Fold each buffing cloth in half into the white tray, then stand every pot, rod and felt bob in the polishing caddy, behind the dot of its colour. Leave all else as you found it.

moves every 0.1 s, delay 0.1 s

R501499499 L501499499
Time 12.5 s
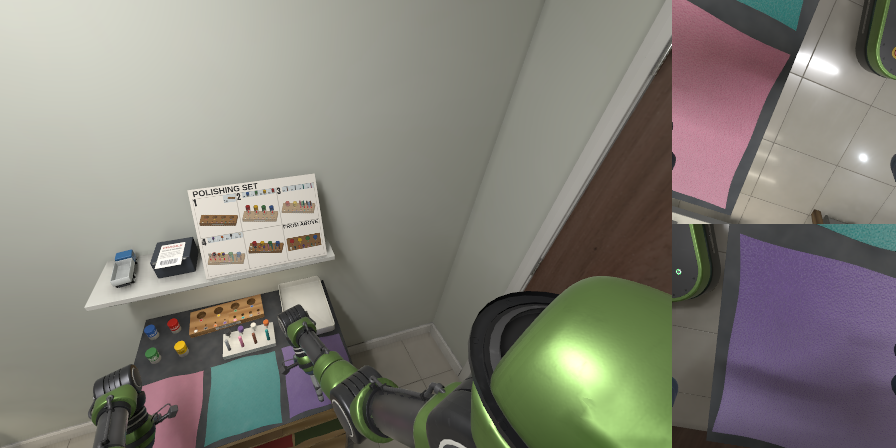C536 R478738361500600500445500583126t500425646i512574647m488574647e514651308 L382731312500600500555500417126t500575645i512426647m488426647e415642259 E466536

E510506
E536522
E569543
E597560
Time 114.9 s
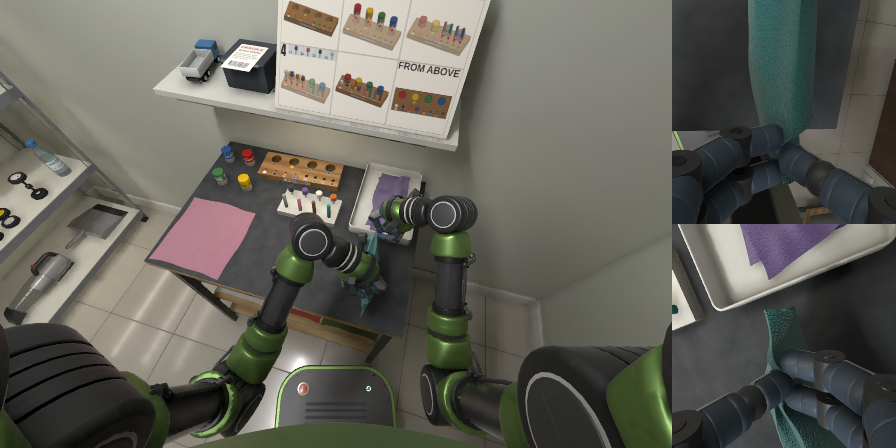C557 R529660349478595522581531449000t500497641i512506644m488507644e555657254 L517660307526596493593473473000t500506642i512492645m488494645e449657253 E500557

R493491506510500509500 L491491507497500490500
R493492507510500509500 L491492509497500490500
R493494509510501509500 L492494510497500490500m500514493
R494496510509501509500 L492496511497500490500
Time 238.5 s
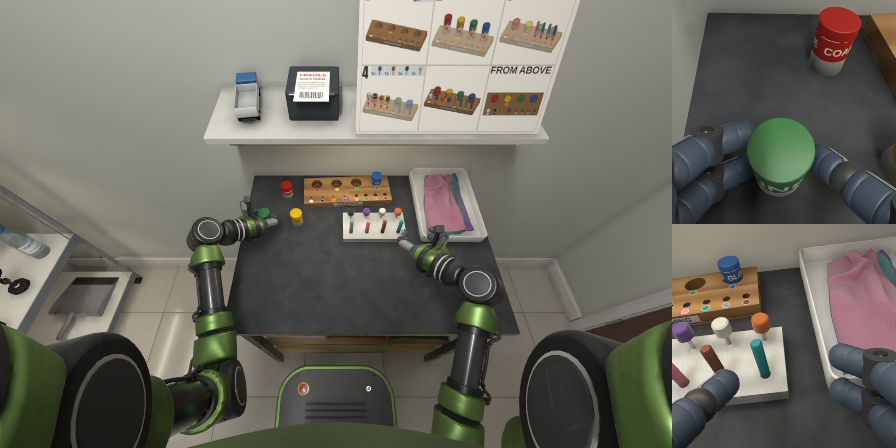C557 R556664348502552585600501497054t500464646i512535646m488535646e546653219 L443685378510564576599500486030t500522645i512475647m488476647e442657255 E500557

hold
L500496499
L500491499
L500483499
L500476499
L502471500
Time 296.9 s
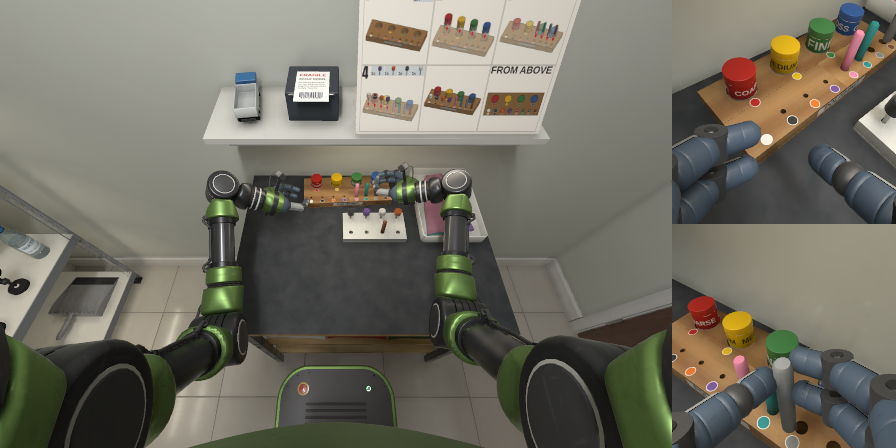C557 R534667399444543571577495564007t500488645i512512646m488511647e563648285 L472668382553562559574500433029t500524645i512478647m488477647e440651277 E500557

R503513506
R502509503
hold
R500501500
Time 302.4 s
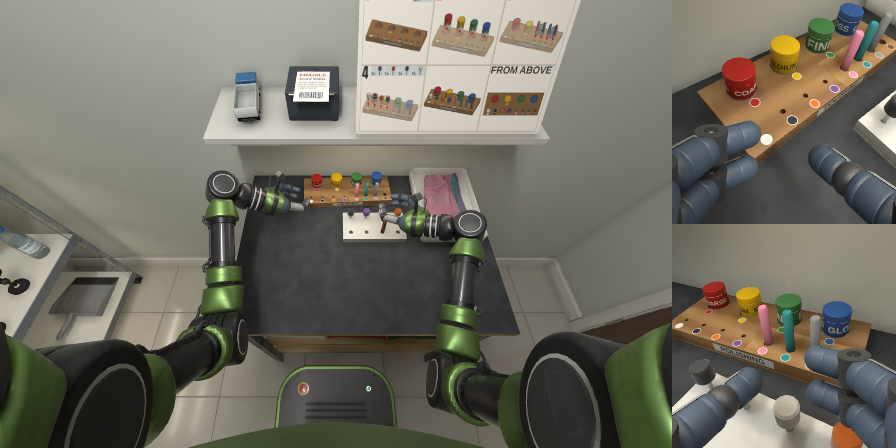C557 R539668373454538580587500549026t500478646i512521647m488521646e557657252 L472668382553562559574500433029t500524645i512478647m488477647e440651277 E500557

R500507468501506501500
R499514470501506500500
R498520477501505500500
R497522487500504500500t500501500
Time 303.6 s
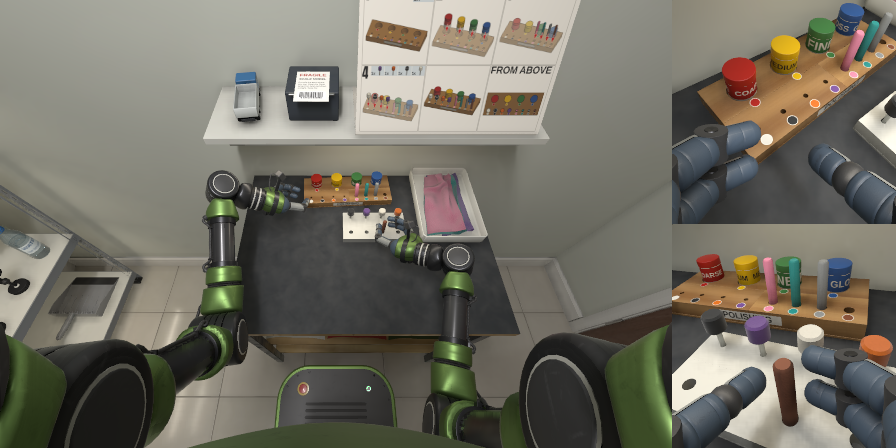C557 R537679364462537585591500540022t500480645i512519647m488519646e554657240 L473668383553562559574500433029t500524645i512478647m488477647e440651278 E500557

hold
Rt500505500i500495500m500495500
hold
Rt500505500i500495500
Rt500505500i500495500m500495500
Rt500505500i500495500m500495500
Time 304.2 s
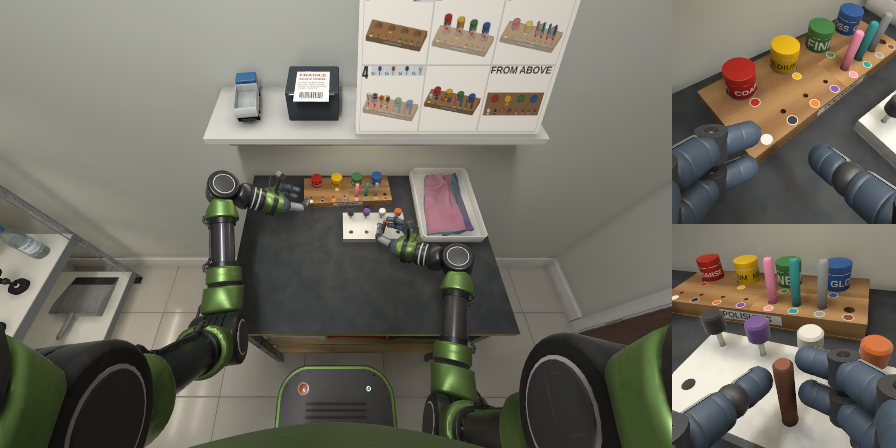C557 R537679364462537585591500540012t500485646i512514647m488515646e554657240 L473668383553562559574500433029t500524645i512478647m488477647e440651278 E500557

Rt500505500i500495500m500495500
Rt500502499i500499499m500499499
Rt500505497i500496498m500497498
Rt500508496i500494497m500494497
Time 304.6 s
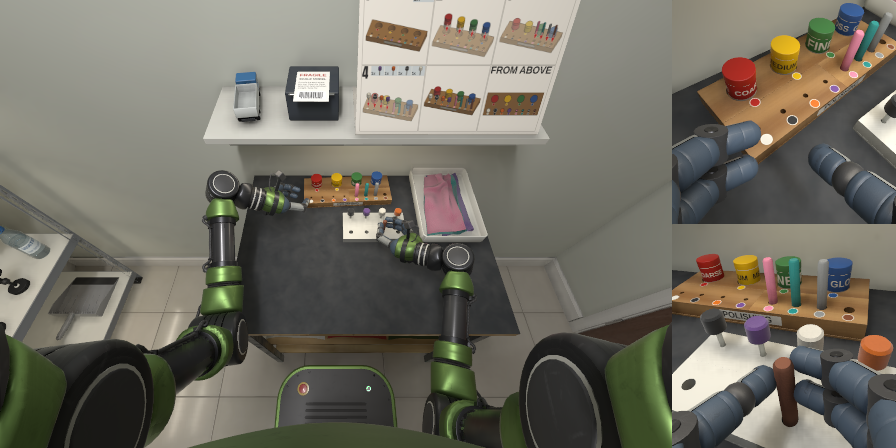C557 R537679364462537585591500540008t500487646i512512647m488513647e554657240 L473668383553562559574500433029t500524645i512478647m488477647e440651278 E500557

Rt500509496i500493497
hold
hold
R500497499
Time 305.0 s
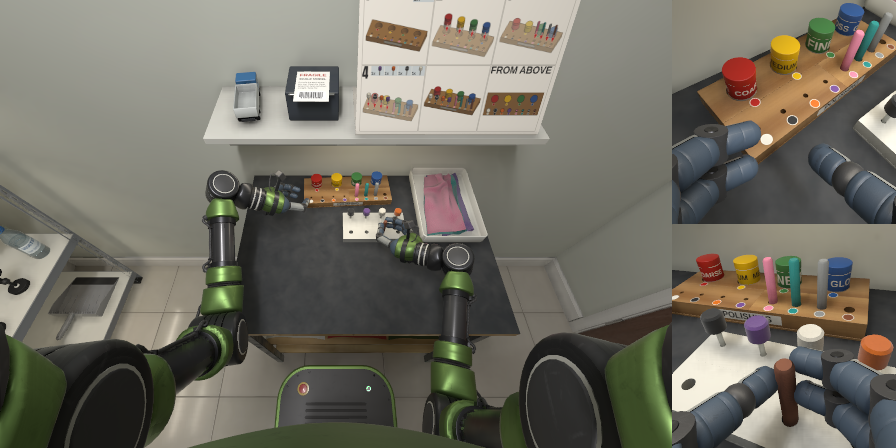C557 R537679364462538585591500540007t500489645i512512646m488513646e554657240 L473668383553562559574500433029t500524645i512478647m488477647e440651278 E500557

R500495499
R500492499
R500491499
R500488499
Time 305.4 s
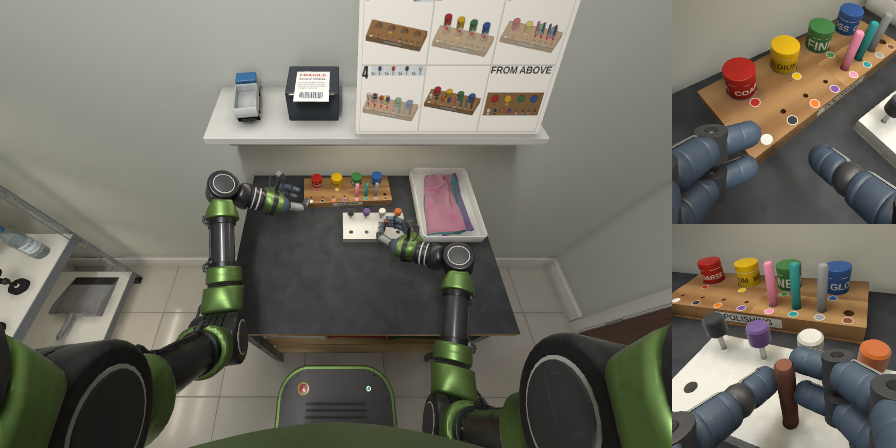C557 R537677364462538585591500540007t500489645i512512646m488513646e554657240 L473668383553562559574500433029t500524645i512478647m488477647e440651278 E500557

R500486499
R500481499
R500477500
R500473501500499500500
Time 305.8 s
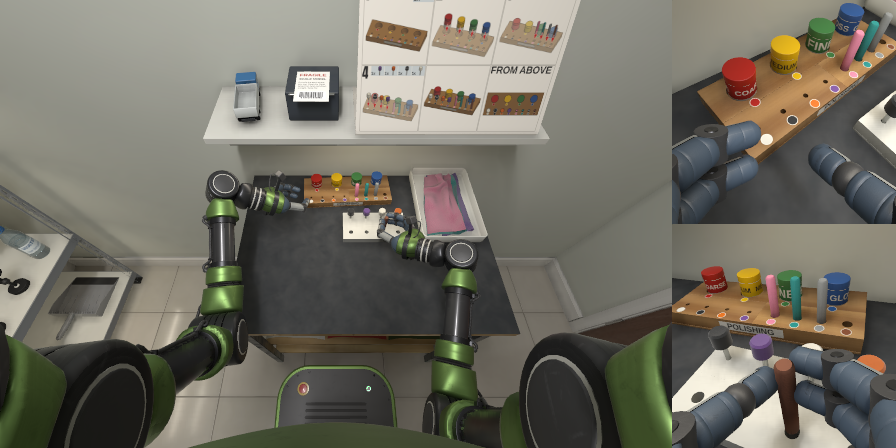C557 R537671364463538585591500540007t500489645i512512646m488513646e554657240 L473668383553562559574500433029t500524645i512478647m488477647e440651278 E500557

R501473504500498500500
R502474511500496500500
R503477518499495499500
R505484524498494499500
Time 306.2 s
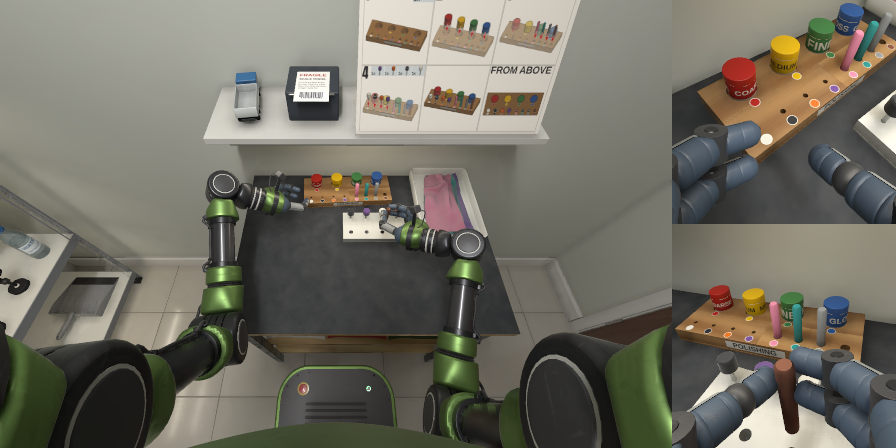C557 R538662368460538583590500544007t500489645i512512646m488513646e555657247 L473668383553562559574500433029t500524645i512478647m488477647e440651278 E500557

R506491527498493499500
R508496529498492499500
R508497530498492499500
R508498530498493499500
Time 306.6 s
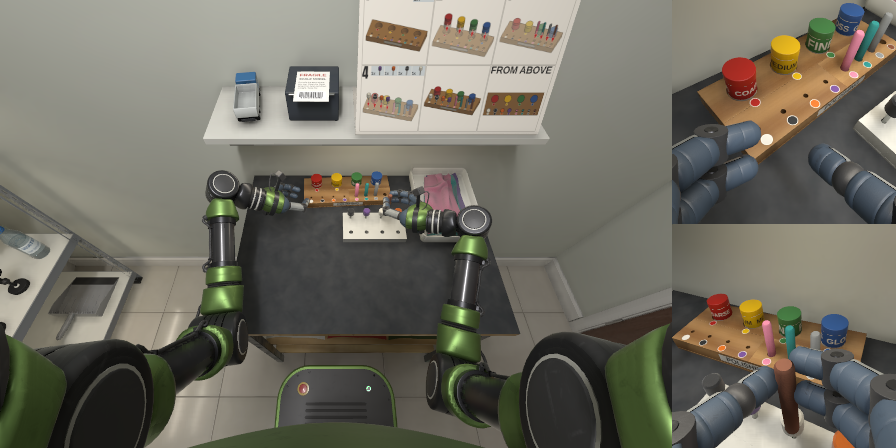C557 R540660377453541578586500552007t500489645i512512646m488513646e559656261 L472668382553562559574500433029t500524645i512478647m488477647e440651277 E500557

R507499530499493499500
R506502530500493498500
R505504531501493498500
R503508530501493498500
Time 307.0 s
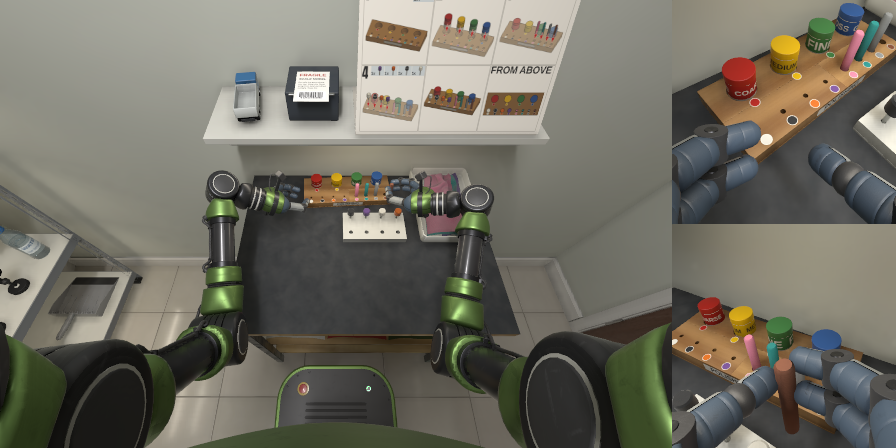C557 R542661388447542574581499559007t500489645i512512646m488513646e563652275 L472668382553562559574500433029t500524645i512478647m488477647e440651277 E500557

R502511529502494498500
R502514526502495498500
R502516522501497499500
R501516516
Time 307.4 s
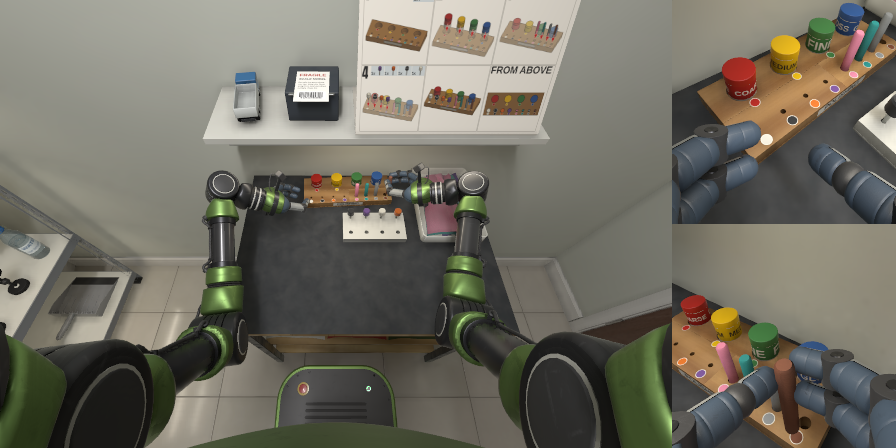C557 R543666397443541571577497564007t500489645i512512646m488513646e566647286 L472668382553562559574500433029t500524645i512478647m488477647e440651277 E500557

R501516511
R500512506
R500508504
R500504501
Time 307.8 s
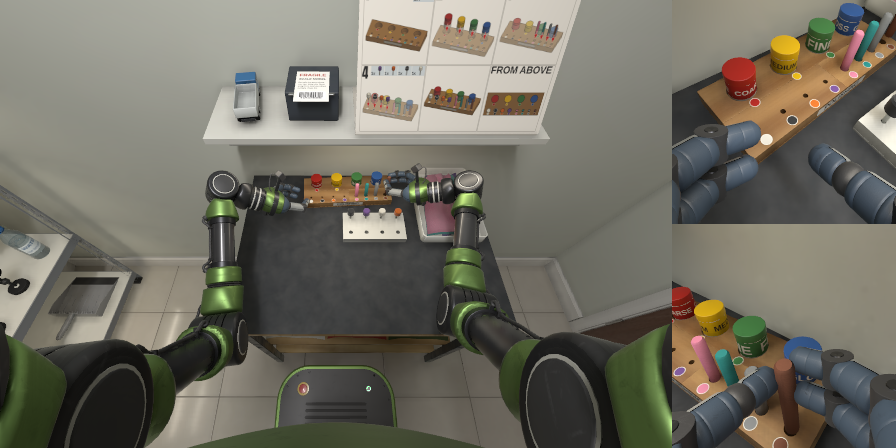C557 R543671401443542571577497564007t500489645i512512646m488513646e566645289 L472668382553562559574500433029t500524645i512478647m488477647e440651277 E500557

hold
hold
hold
hold
R499500499500500502500
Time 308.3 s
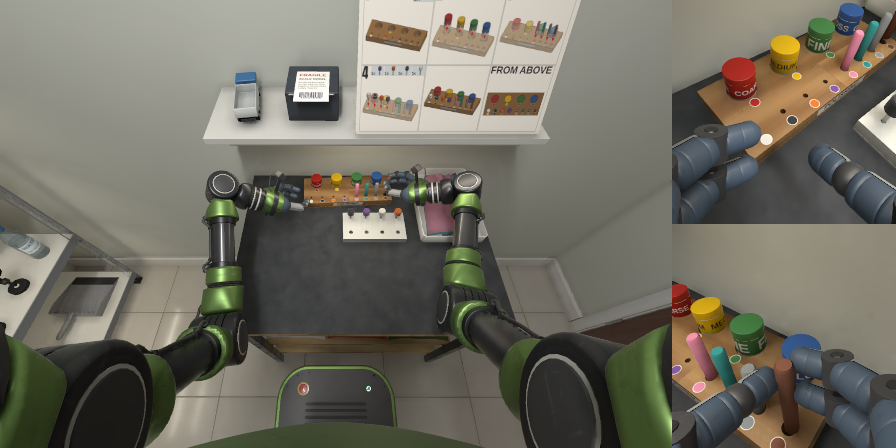C557 R543671401443542571577497564007t500489645i512512646m488513646e566645289 L472668382553562559574500433029t500524645i512478647m488477647e440651277 E500557

R499502499500500503500
R499502499500500503500
R499502499
R500501499
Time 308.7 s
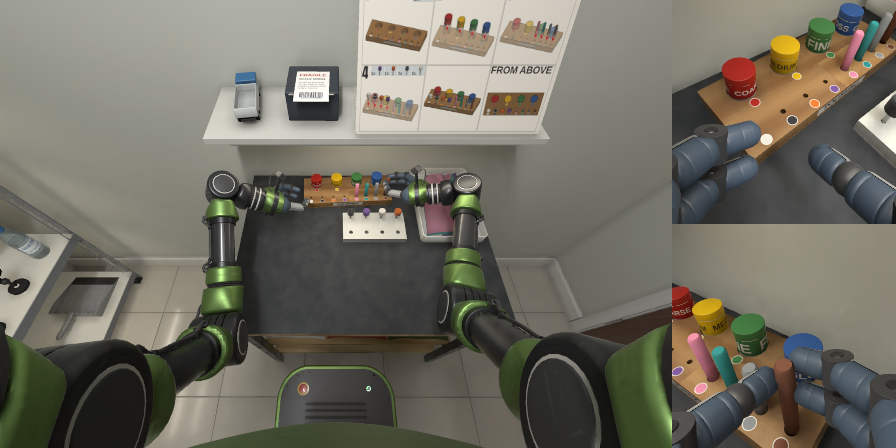C557 R543672401442540571577499564007t500489645i512512646m488513646e567645289 L472668382553562559574500433029t500524645i512478647m488477647e440651277 E500557

R500502499t500507498m500493498
R500502499
R500503499
R500505499
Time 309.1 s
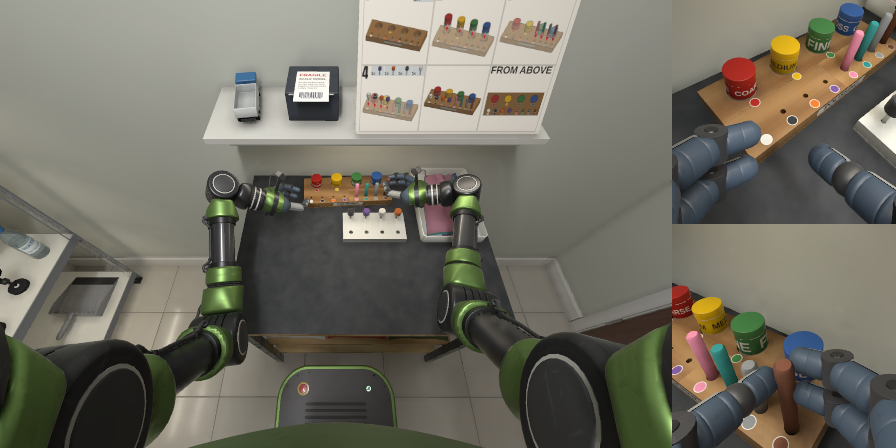C557 R543673401441540571577499564007t500488646i512512646m488512646e567645289 L472668382553562559574500433029t500524645i512478647m488477647e440651277 E500557

R500507499
R500508499
R500507499
R499507499
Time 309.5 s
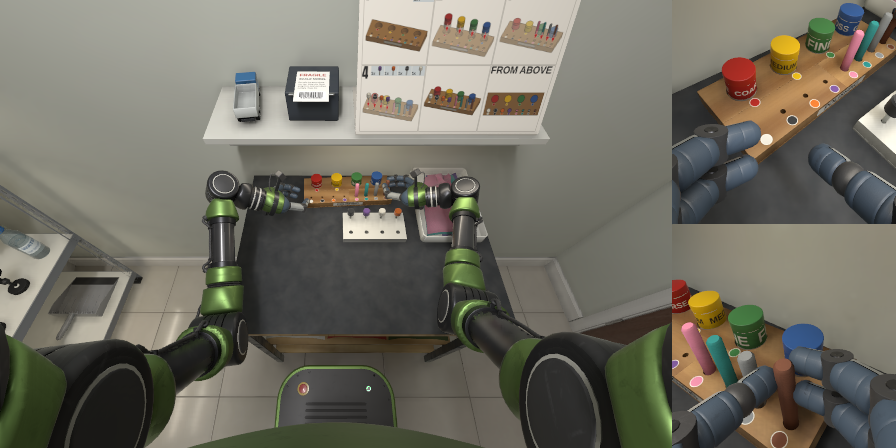C557 R543676401441540571577499564007t500488646i512512646m488512646e567645290 L472668382553562559574500433029t500524645i512478647m488477647e440651277 E500557

R499506499
R499504499
R500503499
hold
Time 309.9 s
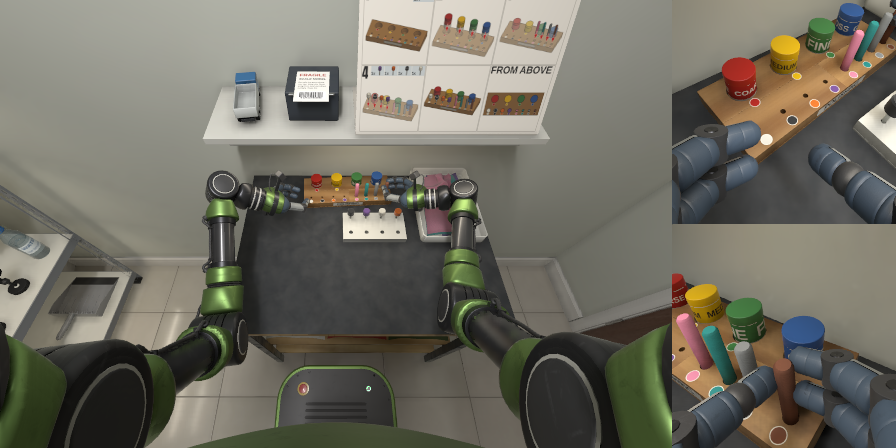C557 R543678401441540571577499564007t500488646i512512646m488512646e567645290 L472668382553562559574500433029t500524645i512478647m488477647e440651277 E500557

hold
hold
hold
Rt500504499i500497499m500497499
Rt500501500i500499500m500499500
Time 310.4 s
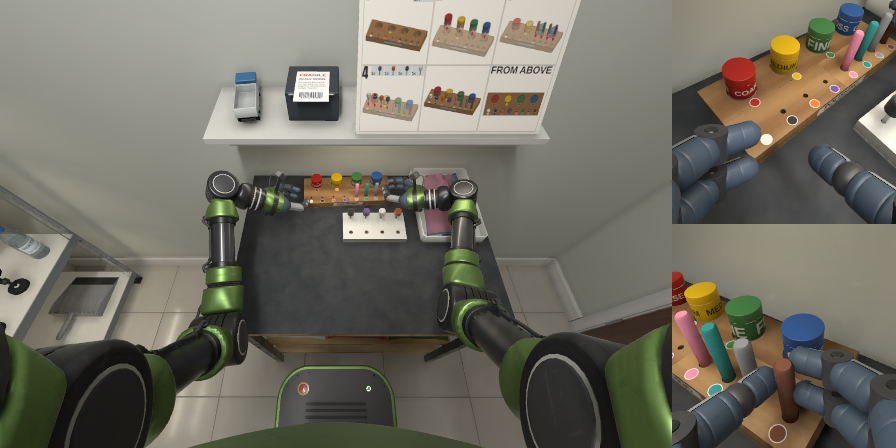C557 R543678401442540571577499564007t500488646i512512646m488512647e567645290 L472668382553562559574500433029t500524645i512478647m488477647e440651277 E500557

Rt500499500i500502500m500502500
Rt500497500i500503500m500503500
Rt500496500i500504500m500504500
Rt500493500i500506500m500506500
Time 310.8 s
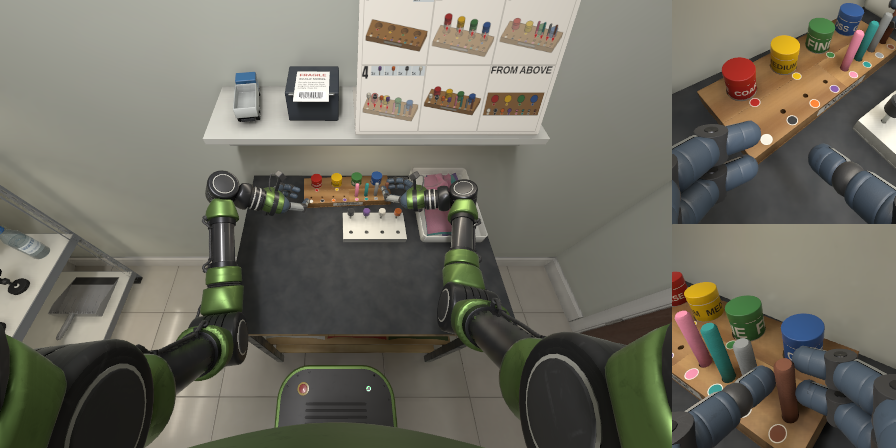C557 R543678401442540571577499564013t500485646i512515647m488515647e567645290 L472668382553562559574500433029t500524645i512478647m488477647e440651277 E500557

Ri500504500m500504500
hold
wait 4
R501497498 L502499499t500502500i500498500m500498500
R502495497 L505499498500501499500
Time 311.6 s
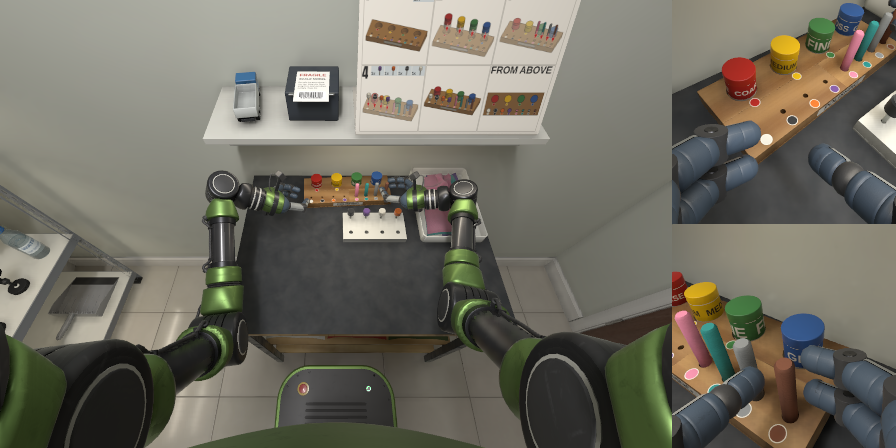C557 R543678401441540571577499564022t500479646i512519647m488519647e567645290 L472668382553562559574500433029t500524645i512478647m488477647e440651277 E500557

R505491494 L510499498501502499500
R508487491 L515500497501504499500
R511485485 L520500496501506499500
R513485480500501501500 L525500496501507499500
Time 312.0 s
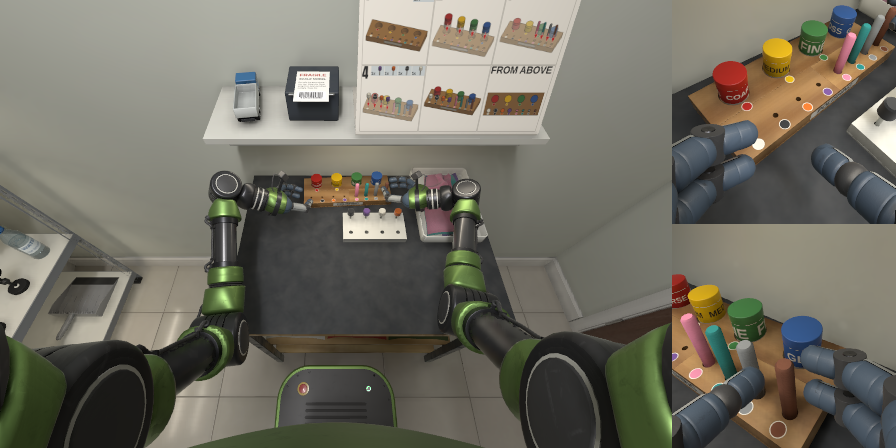C557 R545675399442540571577499564022t500479646i512519647m488519647e567646287 L476668382555561557572500431033t500526645i512476647m488475647e441651277 E500557

R514486475500504501500 L528500496501508499500
R514488471501507501500 L530500496502508498500
R513490468501508501500 L531499496502509498500
R510491466502509502500 L530499496502509498500
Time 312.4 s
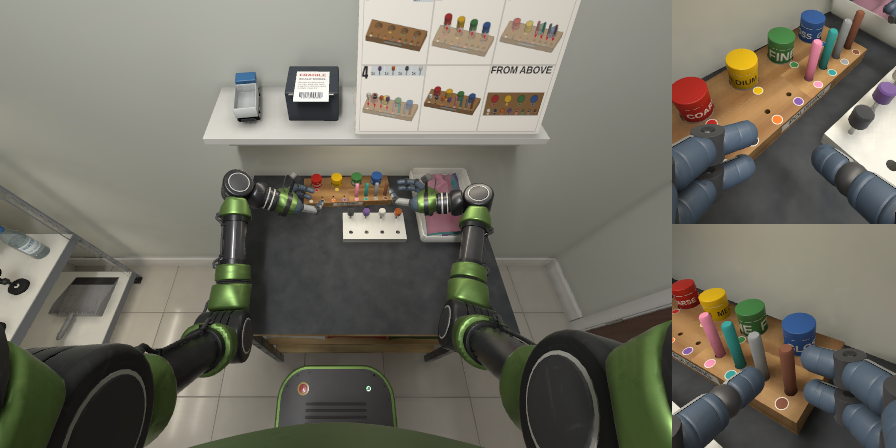C557 R550671391445539574580500560022t500479646i512519647m488519647e566651276 L486668381561559553566500425033t500526645i512476647m488475647e443651279 E500557

R507492466502509502500 L530500497501510499500
R504493466502508502500 L530500497501510499500
R502494466502507501500 L530501497501510498500
R501495466502507501500 L531500497501510498500
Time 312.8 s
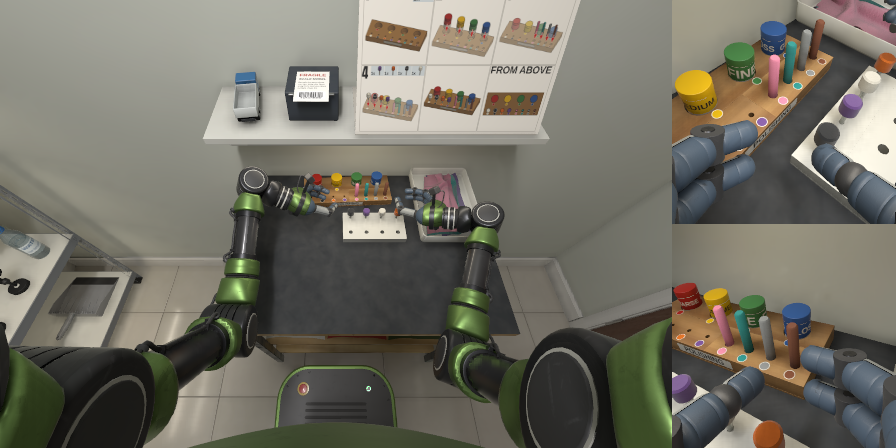C557 R552668380452537580586500551022t500479646i512519647m488519647e562655262 L497668380568557546556500417033t500526645i512476647m488475647e446649283 E500557

R501495466502507501500 L531501498501511498500
R501495466502507501500 L531500498501512498500
R501495466502506501500 L531501498501513498500
R500496465502506501500 L531502498501514498500
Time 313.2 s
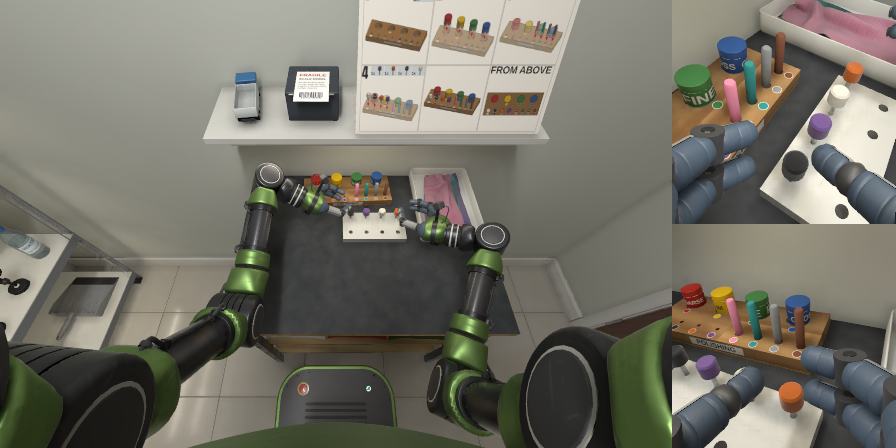C557 R553667370458535584589500545022t500479646i512519647m488519647e558657252 L506669379574555539547500412033t500526645i512476647m488475647e448647288 E500557

R500496465502506501500 L530504498501513498500
R500497466503506501500 L528504499501511499500
R499498470502505501500 L524505499500507499500
R499499474502504501500 L519505499
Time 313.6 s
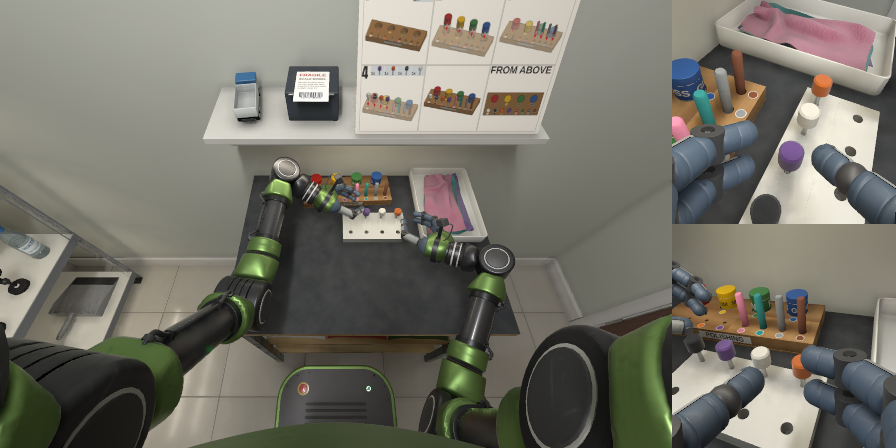C557 R553666357465532588593500537022t500479646i512519647m488519647e550656236 L518670379580553527531500405033t500526645i512476647m488475647e453642296 E500557

R499499481 L513505499
R499499487501502500500 L508504500
L503503500
hold
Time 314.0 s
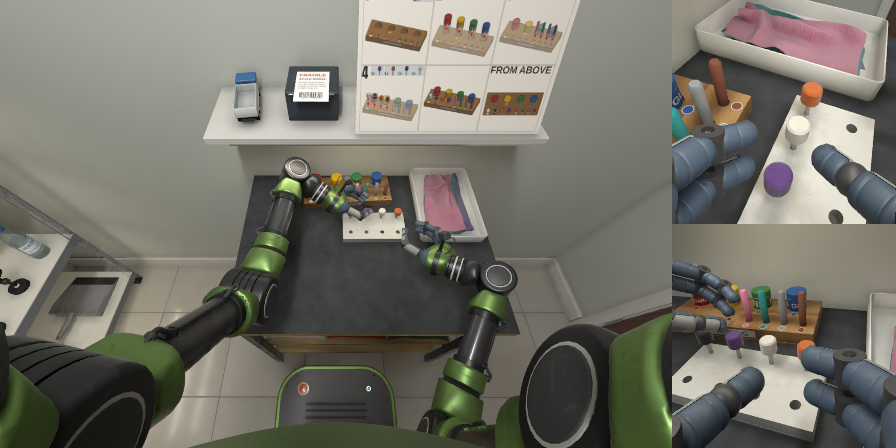C557 R553666351467531589594500534022t500479646i512519647m488519647e547656231 L523672379581553525530499405033t500526645i512476647m488475647e455641297 E500557

hold
hold
L499502499
L499505499
L499511499
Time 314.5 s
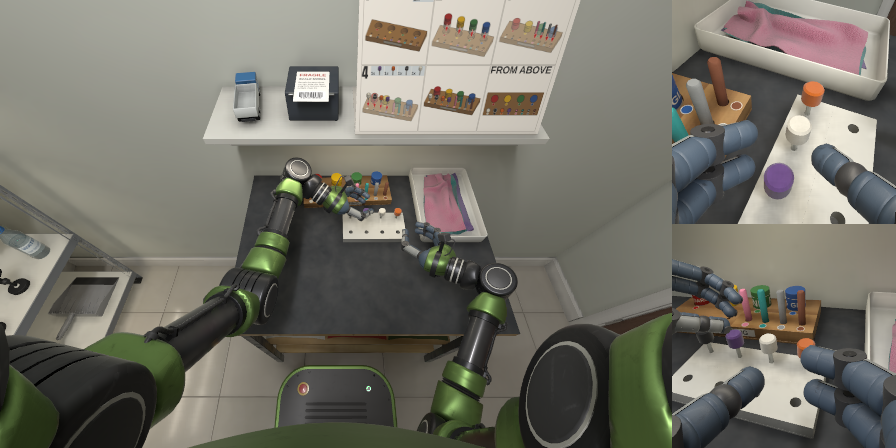C557 R553666351468531589594500534022t500479646i512519647m488519647e547656231 L523673379581553525530499405033t500526645i512476647m488475647e455641297 E500557

L499514499
L499517499
L499517499
L499514498
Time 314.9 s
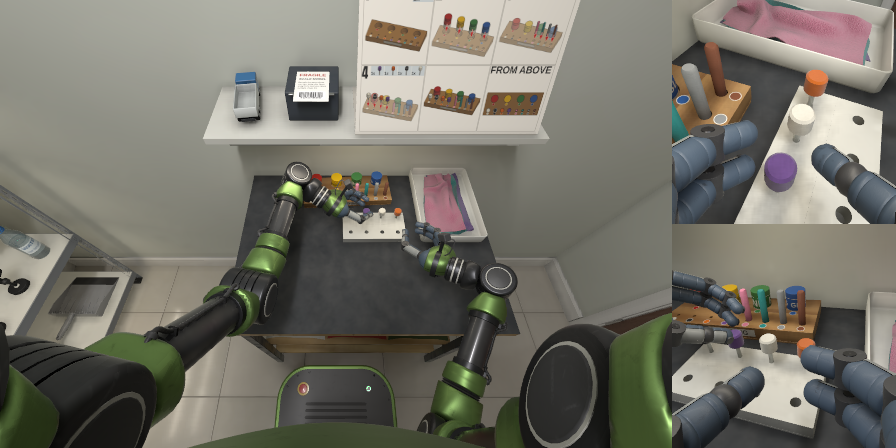C557 R553666351468531589594500534022t500479646i512519647m488519647e547656231 L523678379581553525530499405033t500526645i512476647m488475647e455641297 E500557

L500511498
L500506499
L500503499
hold
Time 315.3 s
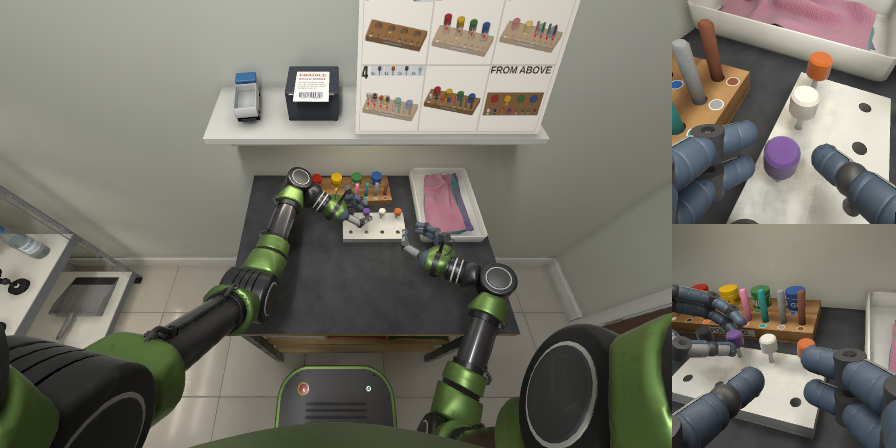C557 R553666351468531589594500534022t500479646i512519647m488519647e547656231 L523682379581553525530499405033t500526645i512476647m488475647e455640298 E500557

hold
Lt500495500i500505500m500505500
hold
Lt500495500i500505500m500505500
Lt500495500i500505500m500505500
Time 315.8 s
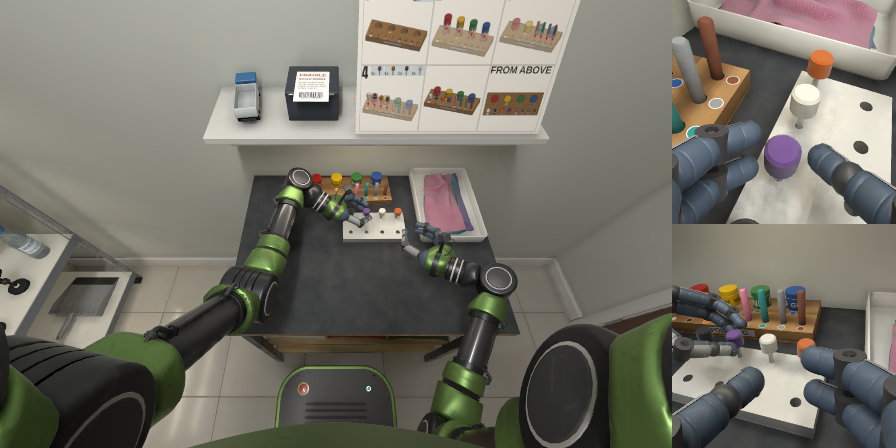C557 R553666351468531589594500534022t500479646i512519647m488519647e547656231 L523682379581553525530499405026t500522645i512479647m488478647e455640298 E500557

Lt500495500i500505500m500505500
Lt500495500i500505500m500505500
Lt500500499i500506500m500501500
Lt500497499i500502499m500503499
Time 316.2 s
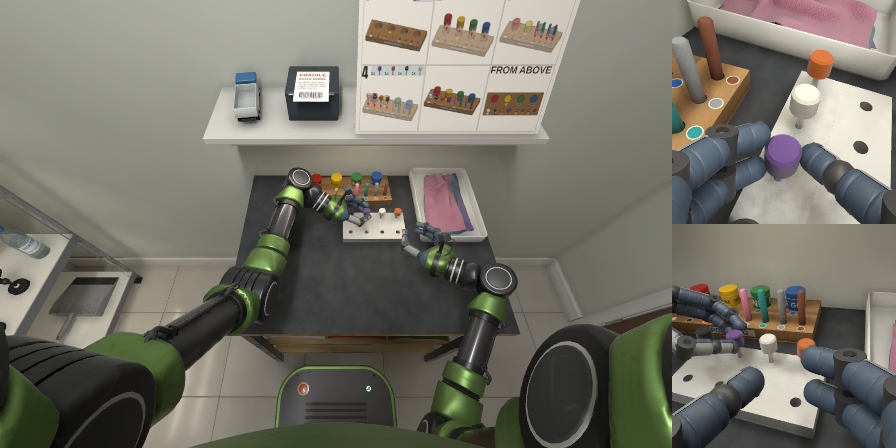C557 R553666351468531589594500534022t500479646i512519647m488519647e547656231 L523682379581553525530500405017t500518646i512484647m488482647e455640298 E500557

Lt500494498i500504498m500505498
Lt500493498i500503498
hold
hold
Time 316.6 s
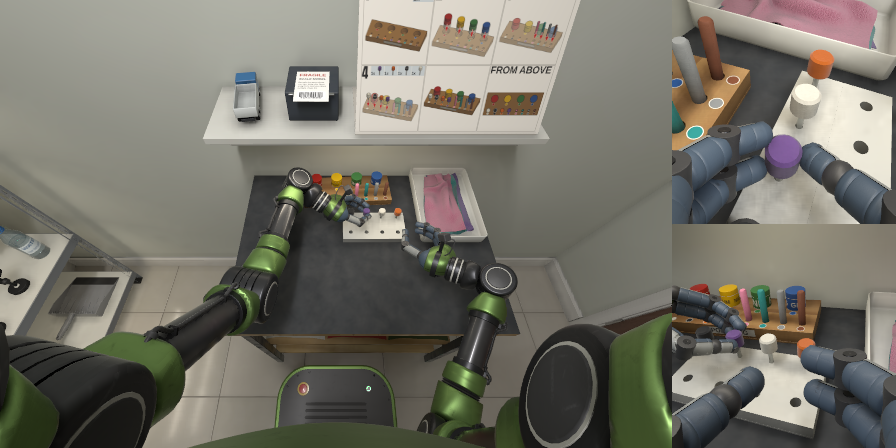C557 R553666351468531589594500534022t500479646i512519647m488519647e547656231 L523682379581553525530500405016t500517645i512484647m488483647e455640298 E500557

L500497499
L500495499
L500492499
L499490499
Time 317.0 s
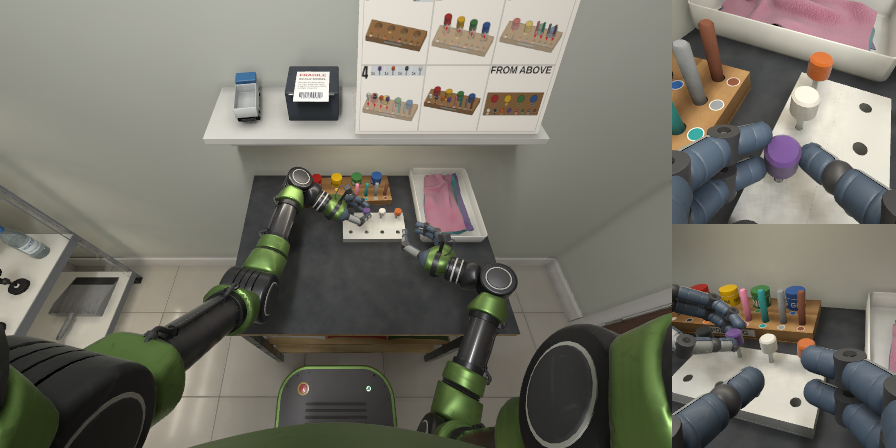C557 R553666351468531589594500534022t500479646i512519647m488519647e547656231 L523681379581553525530500405016t500517645i512484647m488483647e455641297 E500557

L499488499
L499486499
L500487499
L500488499
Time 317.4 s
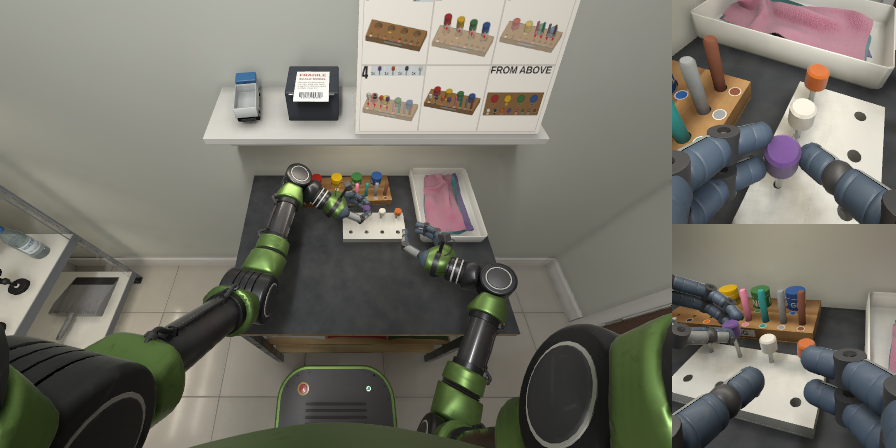C557 R553666351468531589594500534022t500479646i512519647m488519647e547656231 L523677379581553525530500405016t500517645i512484647m488483647e455641297 E500557

L500488499
L498487500
L494487503500496500500
L489489507500492501500
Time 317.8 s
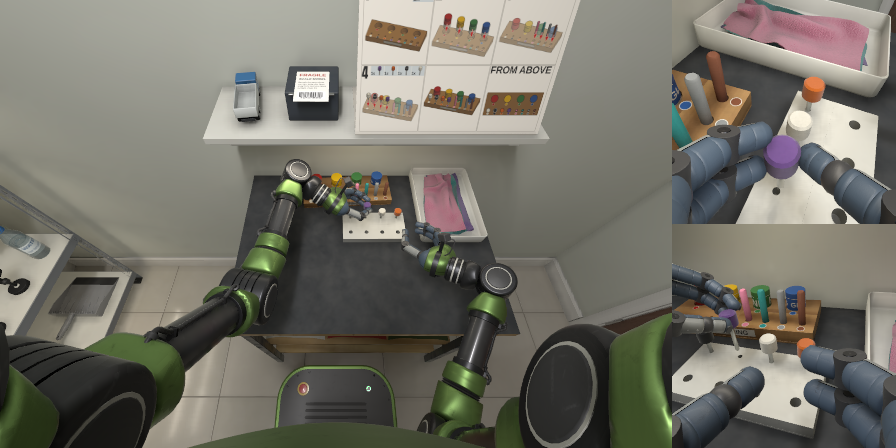C557 R553666351468531589594500534022t500479646i512519647m488519647e547656231 L522673379581553526531499405016t500517645i512484647m488483647e455641297 E500557

L484492511500487501500
L480495514500484501500
L478498515500483501500
L477498515500484501500
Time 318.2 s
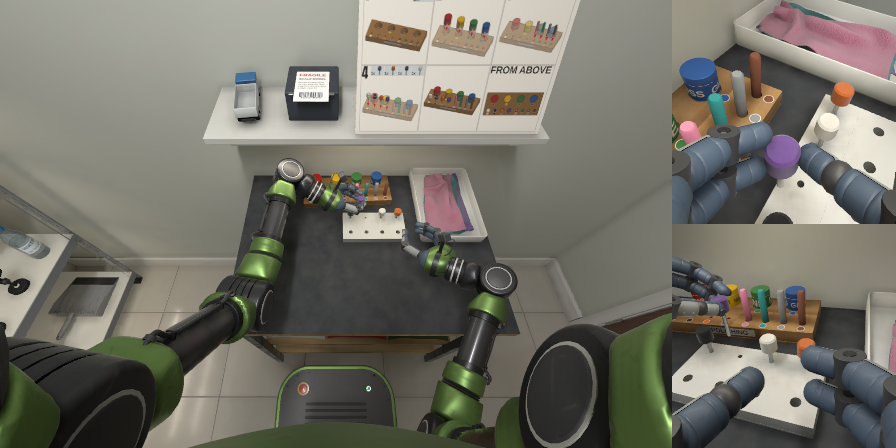C557 R553666351468531589594500534022t500479646i512519647m488519647e547656231 L516671384575554539546500411016t500517645i512484647m488483647e452644293 E500557

L477499515499485501500
L478499515499486501500
L483500515500485501500
L487500516500485501500
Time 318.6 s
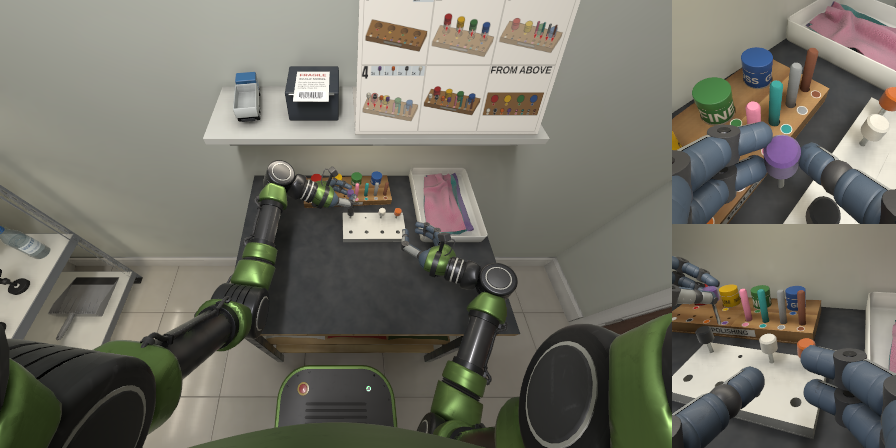C557 R553666351468531589594500534022t500479646i512519647m488519647e547656231 L509671390566556551561500421016t500517645i512484647m488483647e450646290 E500557

L493500516500485500500
L497501516500486500500
L499505515500490500500
L499508514
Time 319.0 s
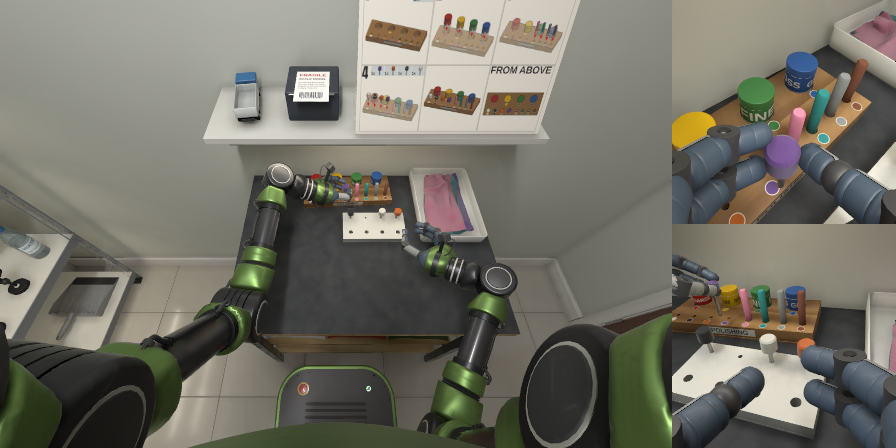C557 R553666351468531589594500534022t500479646i512519647m488519647e547656231 L507672396557556560573500432016t500517645i512484647m488483647e450646289 E500557

L498508511
R500500499 L498507508501499500500
hold
hold
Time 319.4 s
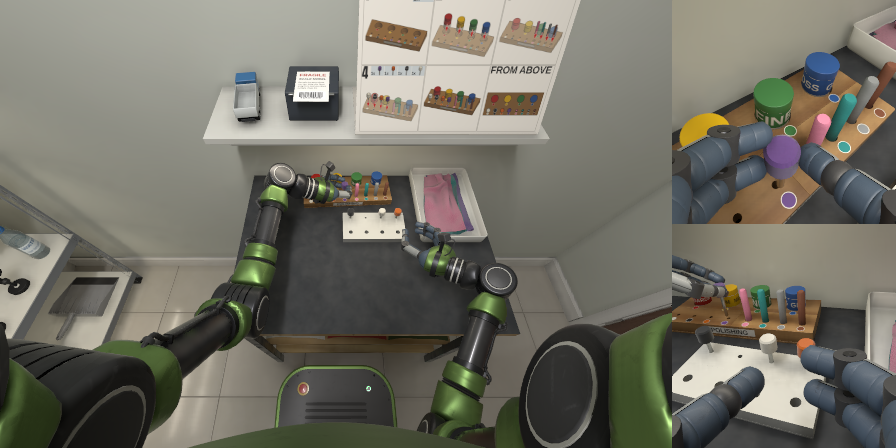C557 R553666351468531589594500534022t500479646i512519647m488519647e547656231 L506675399555556562574500433016t500517645i512484647m488483647e451645291 E500557

L500499499500500500500
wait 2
L500500499
L500500499501500501500
L500501499502500501500
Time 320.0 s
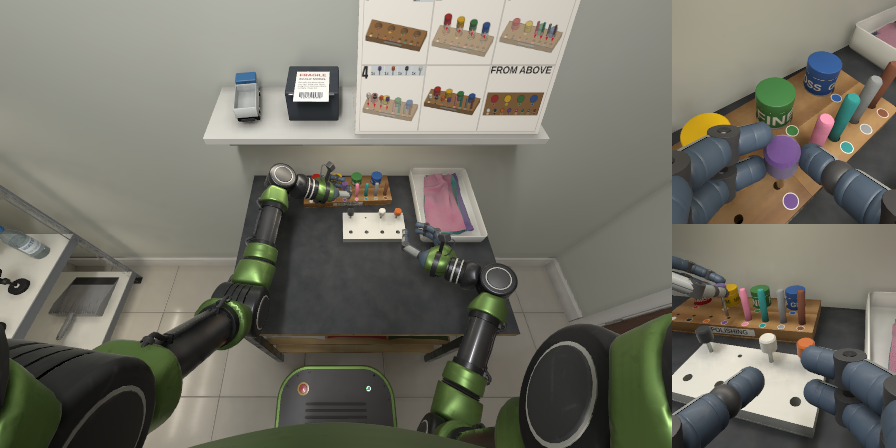C557 R553666351468531589594500534022t500479646i512519647m488519647e547656231 L506675400555556562574500433016t500517645i512484647m488483647e451645291 E500557

L500501499503500502500
L500501499503500502500
hold
L500500499
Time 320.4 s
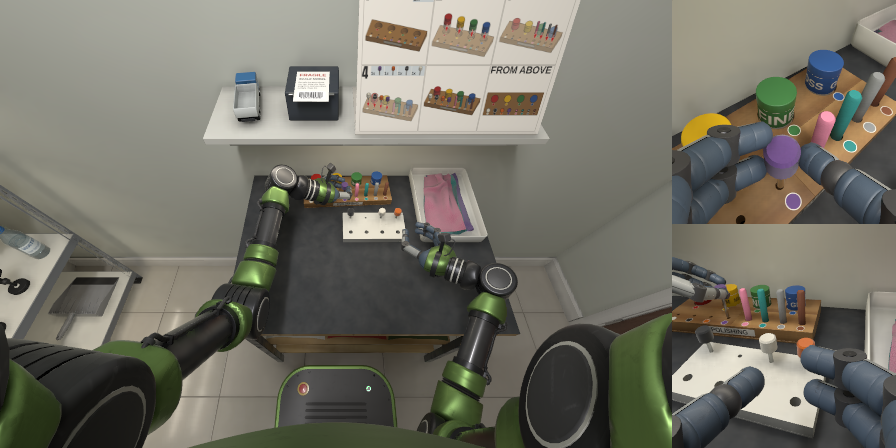C557 R553666351468531589594500534022t500479646i512519647m488519647e547656231 L506675400554555563574504433016t500517645i512484647m488483647e451645290 E500557

L500500499501500500500
hold
L500499499
hold
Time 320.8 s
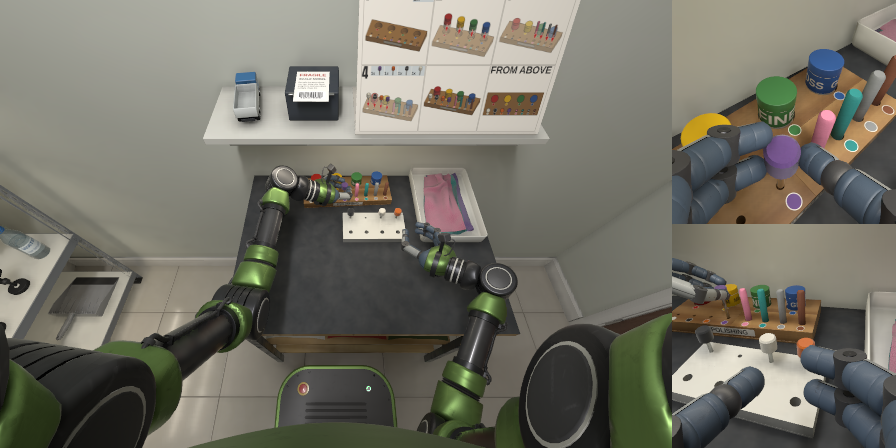C557 R553666351468531589594500534022t500479646i512519647m488519647e547656231 L506676400554555564574504433016t500517645i512484647m488483647e451645290 E500557

hold
L500500499
L500501499
L500503499
L500504499
L499505499
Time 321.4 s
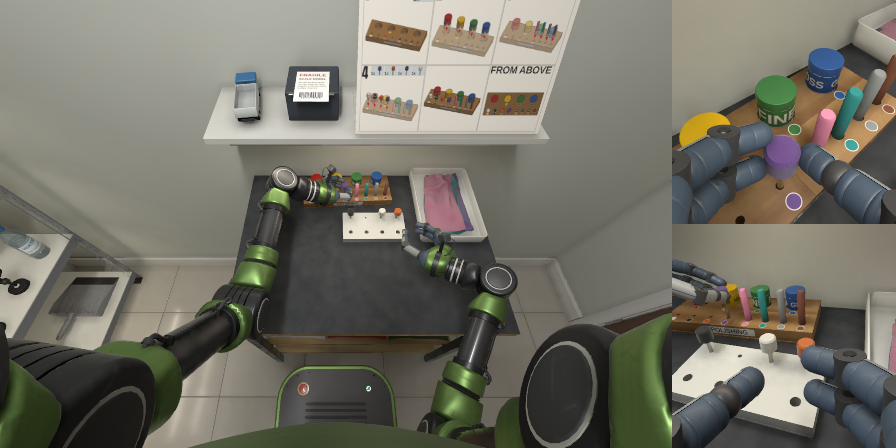C557 R553666351468531589594500534022t500479646i512519647m488519647e547656231 L506677400554555564574504433016t500517645i512484647m488483647e451645290 E500557

L499506499
L499507499
L500507499
L500506499
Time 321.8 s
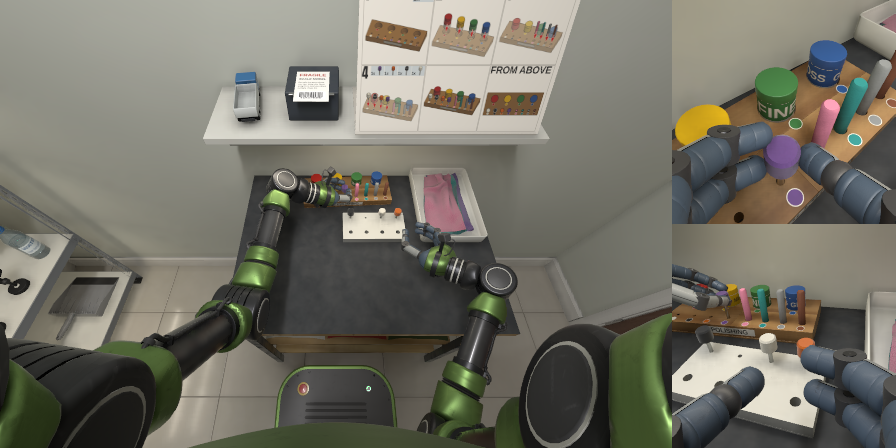C557 R553666351468531589594500534022t500479646i512519647m488519647e547656231 L506679400554555564574504433016t500517645i512484647m488483647e451645290 E500557

L500505499
L500504499
L500503499t500496499m500506498
hold
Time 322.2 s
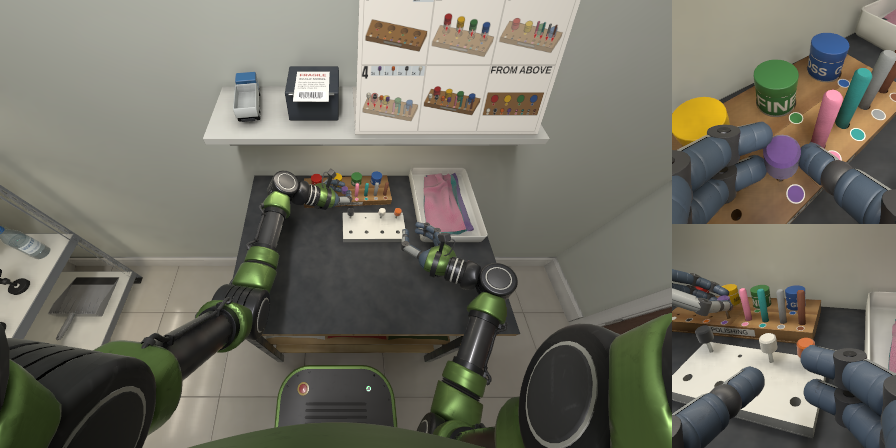C557 R553666351468531589594500534022t500479646i512519647m488519647e547656231 L506681400554555564574504433016t500517645i512484647m488483647e451645290 E500557

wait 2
Lt500496499i500502499m500504499
Lt500499500i500501500m500501500
Lt500501500i500499500m500499500
Lt500502500i500498500m500498500
